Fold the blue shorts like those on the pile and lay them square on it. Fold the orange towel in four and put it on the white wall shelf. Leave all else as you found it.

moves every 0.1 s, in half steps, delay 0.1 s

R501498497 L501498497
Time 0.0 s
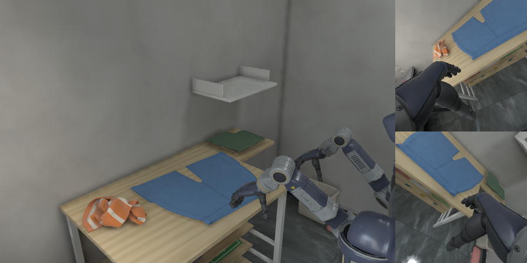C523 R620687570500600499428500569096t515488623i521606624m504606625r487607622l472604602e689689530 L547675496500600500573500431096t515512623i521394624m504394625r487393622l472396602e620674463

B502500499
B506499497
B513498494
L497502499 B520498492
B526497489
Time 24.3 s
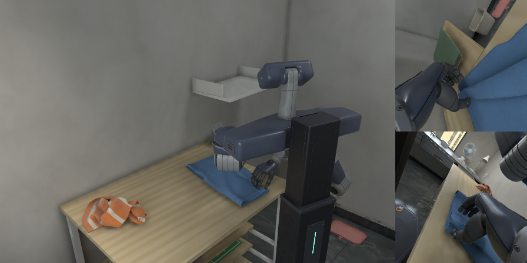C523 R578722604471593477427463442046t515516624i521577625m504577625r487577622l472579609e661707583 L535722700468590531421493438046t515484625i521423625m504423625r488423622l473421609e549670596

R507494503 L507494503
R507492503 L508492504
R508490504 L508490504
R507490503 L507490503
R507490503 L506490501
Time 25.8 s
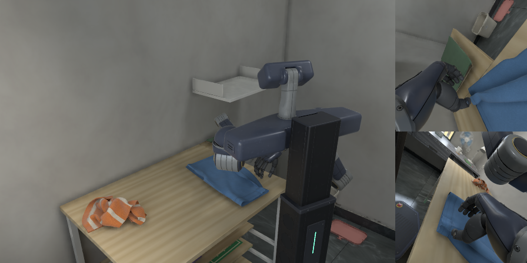C523 R581706607478596486418474449046t515517624i521577625m504577625r487577622l472579609e664703592 L541705695468590531421494438046t515484624i521423625m504423625r488423622l473421609e559667594

hold
hold
R497500499501500497500t500499500i500501500m500501500r500501500l500502500 L498498497t500501500i500499500m500499500r500499500l500499500
R484500513505502489500t500490500i500510500m500509500r500510500l500510500 L493498483500500493500t500509500i500490500m500491500r500490500l500490500
R467500526509502485500t500488500i500512500m500512500r500512500l500512499 L489500464501502483500t500512500i500488500m500488500r500488500l500488499
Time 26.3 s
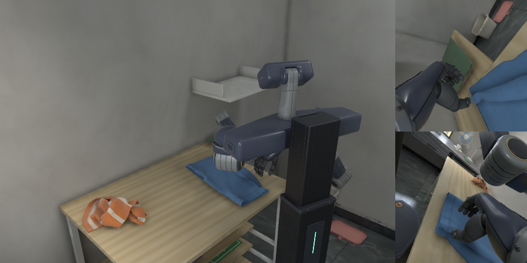C523 R581705607479597487417475450047t515516624i521577625m504578625r487578622l472580609e664702596 L541704694469590531421494438047t515484624i521423625m504422625r488422622l472420609e560668593

R454502535513502480500 L483502456502504477500
R449506538515502476500 L481506453500504474500r500495500e506508494
R449510538517504472500 L483512452499504469500e499506498
R454514535519504471500 L483516456498504468500i500499500e489506502
R462518525519502471500 L484520465498506468500
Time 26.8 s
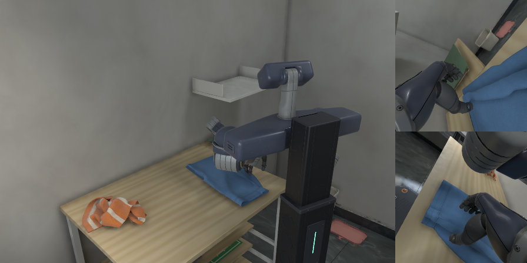C523 R570707618502600500413502450069t515505624i521589625m504589625r487589622l473589609e654690623 L538707682492594532420513441069t515495624i521411625m504411625r488410622l473410609e561671592

R469522518519502471500 L487524473500506467500
R479528512518504474500 L490528481500504471500
R488532503515504478500e464476529 L494532487501502476500
R494544499508502487500 L498542494500502486500
R499554498 L499550498
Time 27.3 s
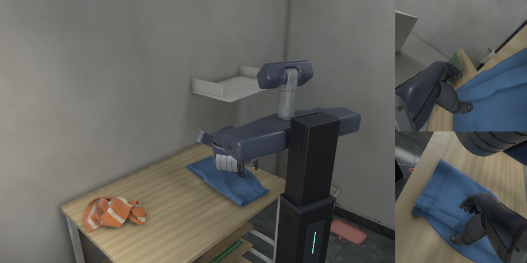C523 R564715623526595514416530455070t515505624i521589625m504589625r487589622l473589609e643683633 L536715677519593532424534444070t515496624i521411625m504411625r488410622l473410609e554674593

R501536497 L501534497
R501512497 L501510497
R501500497
hold
hold
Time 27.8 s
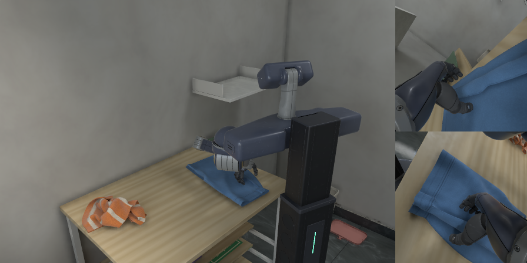C523 R564721623527595515416531455070t515505624i521589625m504589625r487589622l473589609e644685631 L536721677519593531424534444070t515496624i521411625m504411625r488410622l473410609e553676592

R506498501 L506498501
R512498504 L512498507
R517498508 L518498510
R520500508 L519498511
R523500509 L520498513e503488505
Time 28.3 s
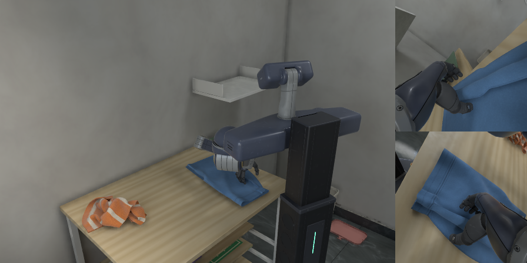C523 R567721625527595515416531455070t515505624i521589625m504589625r487589622l473589609e648686630 L539721679519593531424534444070t515496624i521411625m504411625r488410622l473410609e553675592

R524498511 L522498512
R524498511 L522498512
R524500511 L522498512
R523500509 L520498513
R520498508 L519498511
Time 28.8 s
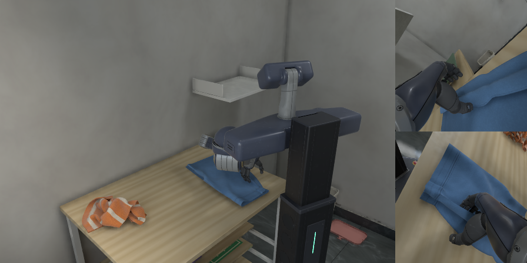C523 R574721628527595515416531455070t515505624i521589625m504589625r487589622l473589609e654686627 L545721684519593531424534444070t515496624i521411625m504411625r488410622l473410609e555674593

R517498508 L515498509
R514498507 L513498506
L507498503
hold
R499500498
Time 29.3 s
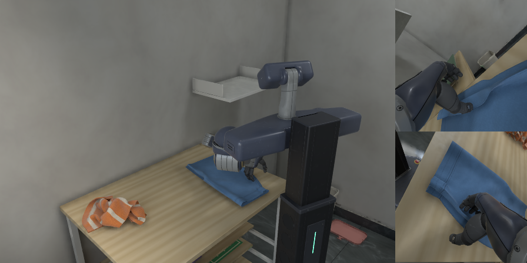C523 R577721630527595515416530455070t515505624i521589625m504589625r487589622l473589609e656686626 L548721686519593531424534444070t515496624i521411625m504411625r488410622l473410609e555673593

hold
hold
R506498501 L506502501
R511500502 L511504505
R515500505 L514504507
R516500506 L515502509
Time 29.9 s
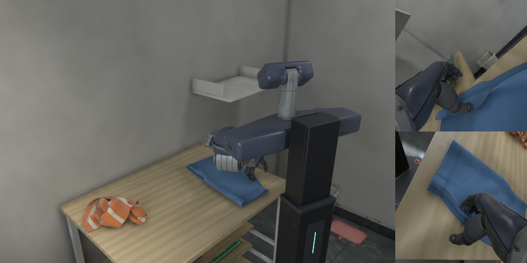C523 R579721631527595515416530455070t515505624i521589625m504589625r487589622l473589609e658686625 L550722687519593531424534444070t515496624i521411625m504411625r488410622l473410609e554673593

R518500510e515490497 L518500510
R521500510e517490496 L519498511
R523500509 L520500513
R523500509 L520500513
R521498510 L522498512t500498500
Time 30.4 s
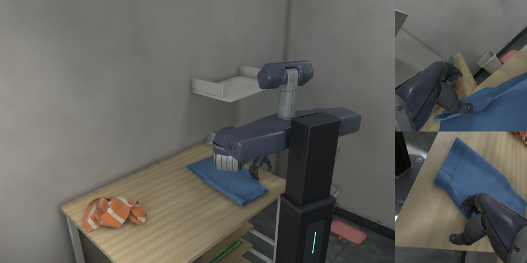C523 R585722634526595515416530455070t515505624i521589625m504589625r487589622l473589609e663685622 L555722691519593531424534444072t515497624i521411625m504411625r488410622l473410609e554672594

R522498512 L522500512
R522500512 L520500513t500497500
R523500509 L520498513
R519498507 L520498513
R517498508 L518498510
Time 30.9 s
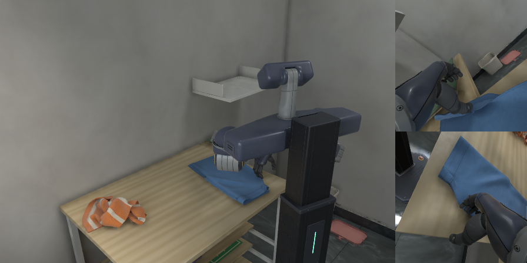C523 R591722638527595515416530455070t515505624i521590625m504589625r487589622l473589609e667684619 L562722695519593531424534444069t515495624i521411625m504411625r488410622l473410609e552670596

R514500507 L514498507
R512500504i501499501 L511498505t500501500
R507498500 L506498501
Ri500498501
Ri500497500
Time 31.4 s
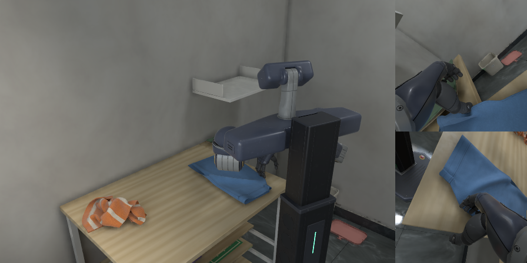C523 R594722639527595515416530455071t515504624i521590626m504589625r487589622l473589609e668684618 L564722697519593531424534444069t515495624i521411625m504411625r488410622l473410609e551669596

hold
Ri500497500
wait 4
R499480498 L499476498
R499458498 L499452496e517478503
R501448497498504501500 L498438489498494501500
R501446497497508507500i500499499 L494436480495490503500
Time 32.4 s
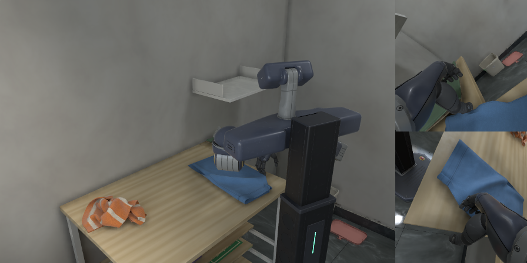C523 R594714639526595514415530456069t515504624i521588626m504589625r487589622l473589609e668681620 L564714697518593531425534443069t515495624i521411625m504411625r488410622l473410609e556666596

R502444499495514511500i500501499 L488432463492484505500
R502444499494520513500i500502500 L480432444489480505500
R502452499494522513500e513494491 L474444431491480504500
R500462500495522515500 L469458427491480501500
R501468502497524514500 L465470425490478499500e543504467
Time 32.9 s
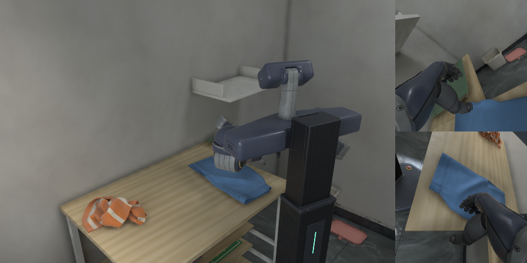C523 R594701639516599506406517470070t515504624i521590626m504589625r487589622l473590609e671680619 L558698682510596527436527428070t515495624i521411625m504411625r488410622l473410609e572666587

R502472503499526513500 L461476423492478498500e540502469
R505476508499528513500 L457478420493478500500
R508478512499528513500 L456478419492478498500
R507480514500526512500 L455480417493480497500
R508484516500526512500 L451486415493480497500e519504478
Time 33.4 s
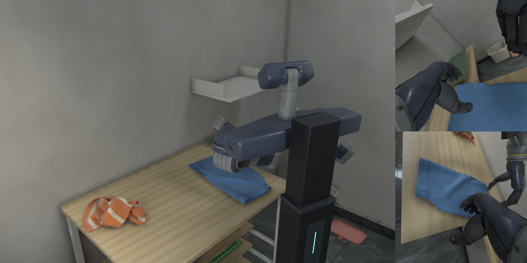C523 R595695642505600502400505495070t515504624i521589626m504589625r487589622l473590609e674683613 L547692661507597523453523415070t515495624i521411625m504411625r488410622l473410609e581668578

R508486516500526512500 L451490415493480500500e515500483
R509488518500524512500 L452492419493482500500e510504486
R509492518500520512500 L454494423494484499500e504504492
R508494519501520509500 L454496427493484497500
R507496517500518507500 L460498435494486499500
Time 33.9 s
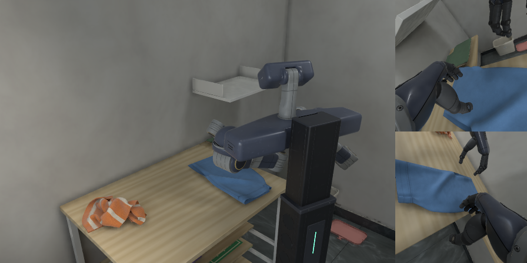C523 R598692648494600502402494517070t515504624i521589626m504589625r487589622l473590609e675687606 L535690639505598519468519407070t515495624i521411625m504411625r488410622l473410609e584669574

R506498513499514506500 L465498447494488499500
R503498505499508503500 L479500468497494499500
R500498500501502502500 L492500488
hold
hold
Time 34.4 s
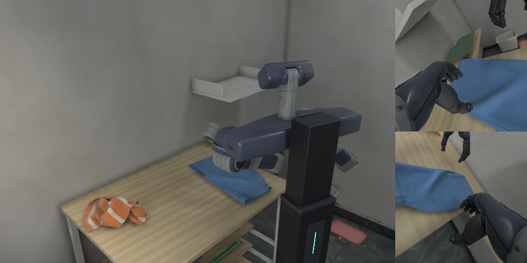C523 R598692650491600502403491524070t515504624i521589626m504589625r487589622l473590609e675689605 L530690632505598517473518405070t515495624i521411625m504411625r488410622l473410609e583670575

hold
B495494506
B486484515
B476473526
B469465534
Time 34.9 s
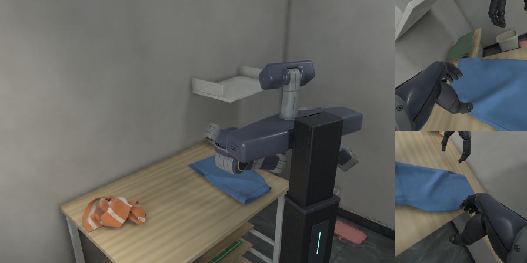C523 R600692648492600502402492519070t515504624i521589626m504589625r487589622l473590609e680689606 L533690627505598517477518404070t515495624i521411625m504411625r488410622l473410609e589670572

R509498496 B464459540
L502500499 B461456542
B461456542
B465460539
B471467533
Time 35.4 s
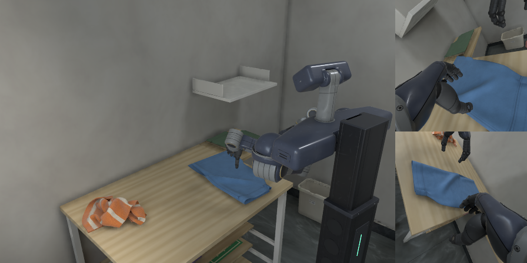C523 R614692641491600501401491504070t515504624i521589626m504589625r487589622l473590609e697689612 L550689610501598518492518402070t515495624i521411625m504411625r488410622l473410609e613670564

B479476524
B488487513
hold
hold
hold
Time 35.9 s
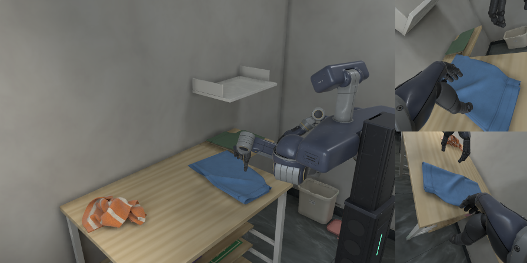C523 R616692639491600500400491499070t515504624i521589626m504589625r487589622l473590609e702689614 L554690606501598518497518402070t515495624i521411625m504411625r488410622l473410609e619670563

hold
hold
hold
hold
hold
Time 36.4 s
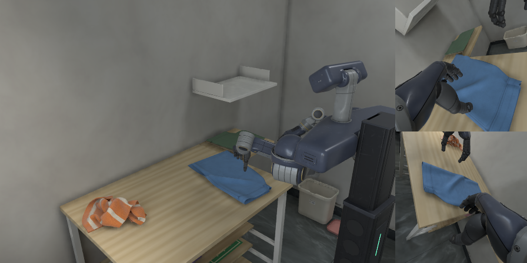C523 R617692639491600500400491500070t515504624i521589626m504589625r487589622l473590609e702689614 L555690606500598518497518402070t515495624i521411625m504411625r488410622l473410609e620670563

L493500507499494498500t500503500i500497500m500497500r500497500l500496499
R501498497 L489502517497486499500t500512500i500489500m500489500r500489500l500492497
L487508520496480501500t500517499i500484499m500483500r500487500l499488494
L485514522494478499500l499489494
L482520524494476499500r500492500
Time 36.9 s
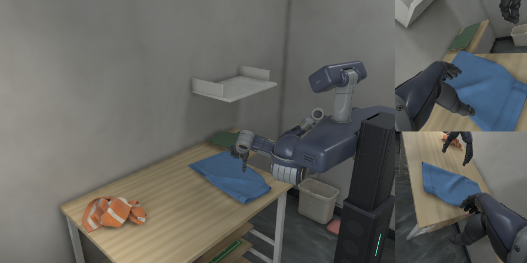C523 R617692639491600500400491499070t515504624i521589626m504589625r487589622l473590609e702689614 L552692610499599514510514402096t515510623i521395624m504395625r488398622l473401605e621670562

L480528525494472499500m500498500
L483536525494470499500e510504489
L485542524493472497500e509504492
L483548521493472497500e504508492
L483552518493470500500
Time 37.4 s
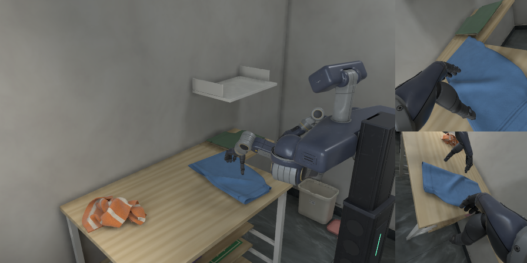C523 R617692639491600500400491499070t515504624i521589626m504589625r487589622l473590609e702689614 L547702617499600507536507407096t515512623i521394624m504393625r488393622l473399604e622672560

L485552514493472500500
L487552513494476499500
L488558510496480498500
L490562507496484498500e494516494
L493560504497488499500e495514496
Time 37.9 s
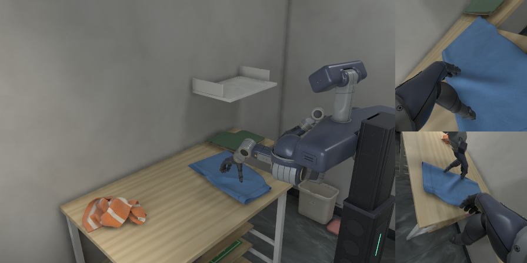C523 R617692639491600500400491499070t515504624i521589626m504589625r487589622l473590609e702689614 L543718621500600501555501417096t515512623i521394624m504393625r488393622l473399604e621676558

L497552502499490498500
L497530499
hold
L501500497
hold
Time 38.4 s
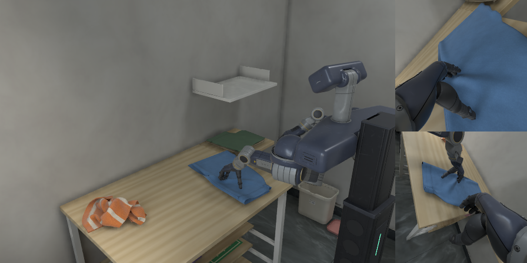C523 R617692639491600500400491499070t515504624i521589626m504589625r487589622l473590609e702689614 L543725622500600500559500419096t515512623i521394624m504393625r488393622l472399604e621678557

hold
hold
L497498495
L492498491
L488498489
L488500489
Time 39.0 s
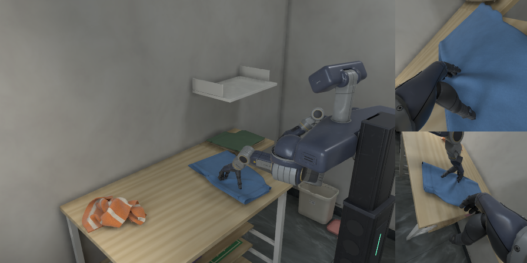C523 R617692639491600500400491499070t515504624i521589626m504589625r487589622l473590609e702689614 L542725621500600500559500419096t515512623i521394624m504393625r488393622l472399604e620679558

L487500487
L487498487
L487498487
L487500487
L488500489
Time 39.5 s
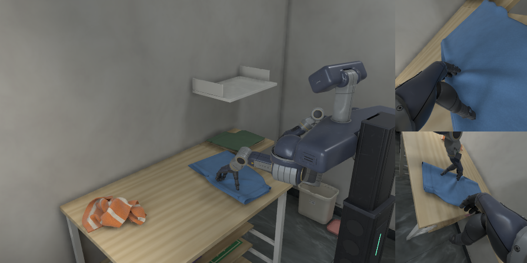C523 R617692639491600500400491499070t515504624i521589626m504589625r487589622l473590609e702689614 L538725618500600500559500419096t515512623i521394624m504393625r488393622l472398604e618680558

L492500491
L494498494
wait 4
L501500497
hold
hold
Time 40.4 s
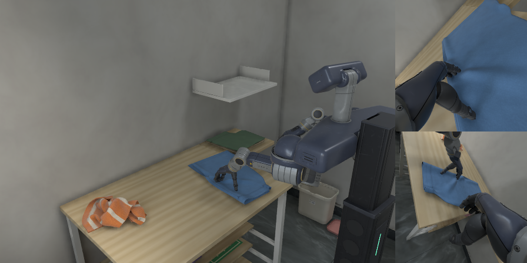C523 R617692639491600500400491499070t515504624i521589626m504589625r487589622l473590609e702689614 L537725617500600500559500419096t515512623i521394624m504393625r488393622l472397603e618680558

hold
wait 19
L506488501501500502500
L512478504
L518480510504500502500e515486497
L526490514
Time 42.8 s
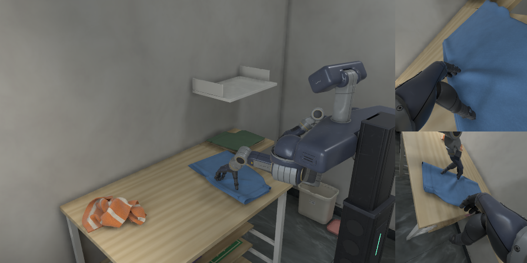C523 R617692639491600500400491499070t515504624i521589626m504589625r487589622l473590609e702689614 L538723618499600501559501419096t515512623i521394624m504393625r488393622l472397603e620678558

L532496520
L537500524
L529502519
L518508512
L508518504
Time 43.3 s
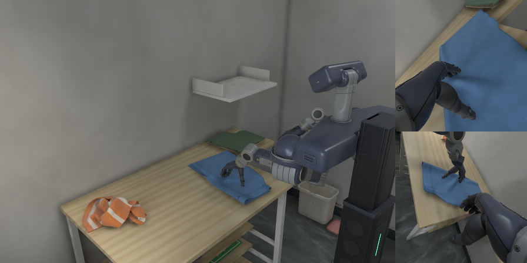C523 R617692639491600500400491499070t515504624i521589626m504589625r487589622l473590609e702689614 L546723624499600502559502419096t515512623i521394624m504393625r488393622l472397603e623677556

L503526501
L499518498
hold
L501502497
hold
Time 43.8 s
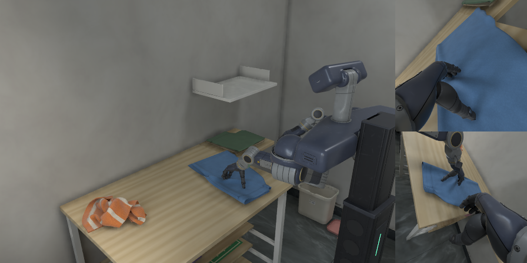C523 R617692639491600500400491499070t515504624i521589626m504589625r487589622l473590609e702689614 L547726625499600502559503419096t514513623i521394624m504394625r488393622l472397603e623679555

hold
L496502493t501499501
L492502491
L488502489
L486502485
L485502484t499498500e496500505
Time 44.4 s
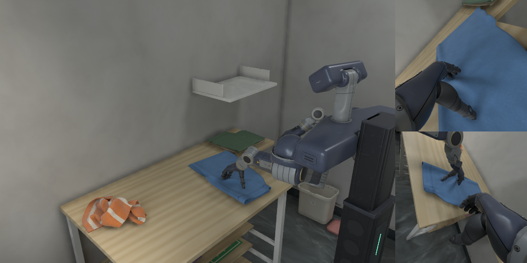C523 R617692639491600500400491499070t515504624i521589626m504589625r487589622l473590609e702689614 L546726624499600502559503419096t517513623i521394624m504393625r488393622l472397603e622680555

L483502485t498498500e496498505
L483502485
L485502484t497499500
L487502487t497499500m499501500
L488502489
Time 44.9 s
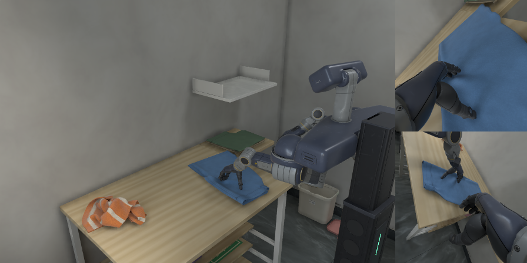C523 R617692639491600500400491499070t515504624i521589626m504589625r487589622l473590609e702689614 L543726621499600502559503419096t516512623i521394624m504393625r488393622l472397603e621680556

Lt497499500
L495502492t498498500
Lt498498500
Lt498498500
Lt498497500
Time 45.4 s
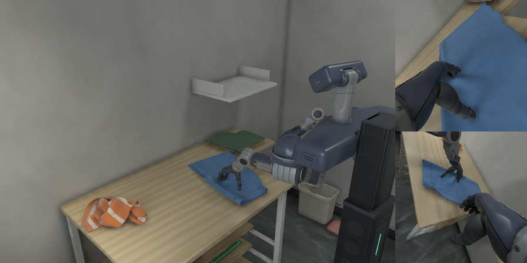C523 R617692639491600500400491499070t515504624i521589626m504589625r487589622l473590609e702689614 L541726620499600502559502419096t515509623i521394624m504393625r488393622l472397603e621680556

Lm499502500
hold
Lt499498500
Lt500498501
Lm500501501
hold
Lt500499500
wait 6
Lt501499501
hold
hold
Lt501499500
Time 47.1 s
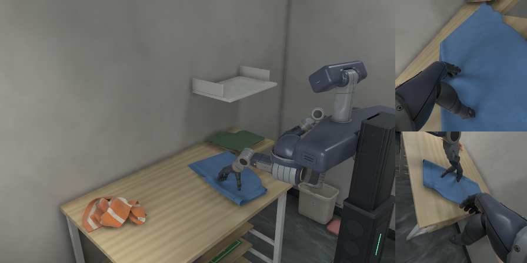C523 R617692639491600500400491499070t515504624i521589626m504589625r487589622l473590609e702689614 L541726620499600502559503419096t515509623i521394624m504394625r488393622l472397603e621680556

hold
hold
Lm499501500
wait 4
R488502486500504500500t500504500i500498500m500497500r500497500l500498500 L501492497t500492503i500506501m500504500r500504500l500503502
R479508475500508500500t500512500i500489500m500488500r500489500l500489500 L501482497t500481502i500515501m500512500r500512500l500510505
R471510467500510500500t500512500r500489500 L498474497t500484501i500515501m500512500
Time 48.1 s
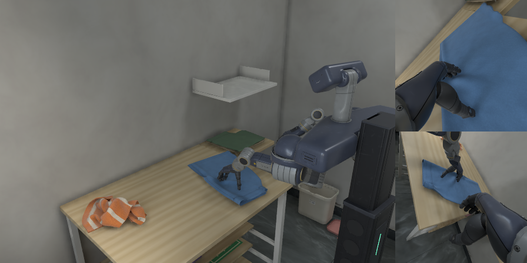C523 R615693637491600500400491502063t515508624i521586626m504586625r487586622l473586610e701690613 L541725620499600502559502419088t515502625i521401625m504398625r488398622l472401605e621680556

R469510463501510497500t500511500i500489500m500489500r500489500 L498472497t500491499i500512500m500512500r500510499l500510504
R466512463501512497500t500503500i500495500m500495500 L501470497t499493499i500512500m500512500r500511500l501511502
R465514461499514498500t500502500i500496500m500497500l500498500 L501470497t499488500i500512500m500512500r500511500l500511501
R464516459500514500500t500501500 L499472496500504500500t500493500i500512500m500512500r500512500l500512500
R463518458502512499500t500511499i500493499m500497500e477510505 L498476489501510502500t500496500i500505500m500511500r500512500l500504500e498490508
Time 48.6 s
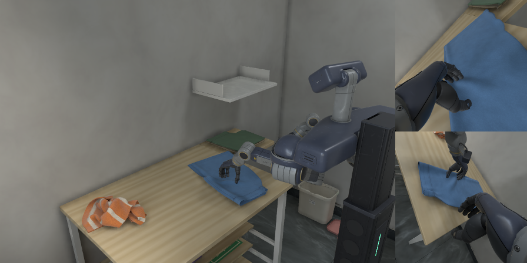C523 R605697628493600501401493514043t515518624i521575626m504575625r487575622l473577609e695694614 L541717620499600502558502419050t515484625i521421626m504418625r488415622l472419609e621677558

R461518459501512497500t500503500i500497500m500499500 L497478473501516502500t500498500i500504500m500505500r500506500l500504500
R461520459499512498500t500499500i500501500 L496478454502520499500m500505500r500505500l500502500
R462522460500512500500t500496500i500503500m500501500 L496478436503522501500t500497500m500502500r500503500
R462522460500514500500 L496482424503524501500t501487498i500508499m500505499
R464522459500514500500t500499500 L498486420500524500500t500498500i500501500m500501500
